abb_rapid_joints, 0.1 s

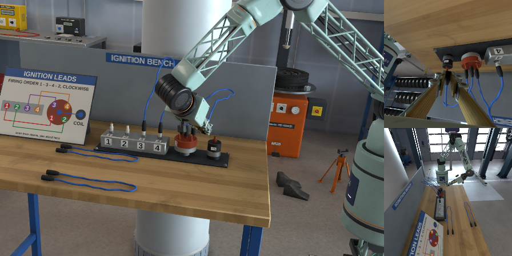R joints -25 50 88 -37 86 -27, 743 111 172, -24 -77 -59, 94 -33 4, 17. Torso joints 162. Base. Camera 604 1558 692, 12 -93 -34, -99 -15 7
MoveAbsJ [-25.1,50.2,87.8,-36.7,85.6,-26.7], vmax, fine, tool0;
g_MoveTo 16.5;
Set_torso [161.8];
Set_base [0.0,0.0,0.0];

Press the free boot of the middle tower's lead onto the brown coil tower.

MoveAbsJ [-26.2,53.7,87.0,-41.9,93.4,-26.1], vmax, fine, tool0;
g_MoveTo 0.0;
Set_base [0.1,0.0,0.0];
